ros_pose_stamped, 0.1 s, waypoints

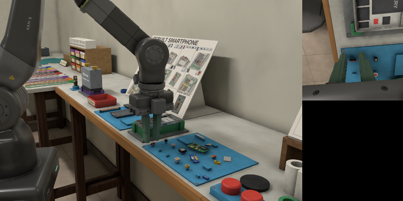R 447 -48 27, 0 0 -100, 92 39 0, 20. Camera 340 -779 333, 14 95 -27, 99 -14 0
pose: {position: {x: 0.4472, y: -0.0478, z: 0.0267}, orientation: {x: -0.551, y: -0.834, z: 0.001, w: 0.001}}
gripper: {position: 0.0200}

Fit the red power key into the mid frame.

pose: {position: {x: 0.4469, y: -0.0477, z: 0.0217}, orientation: {x: -0.556, y: -0.831, z: 0.002, w: 0.001}}
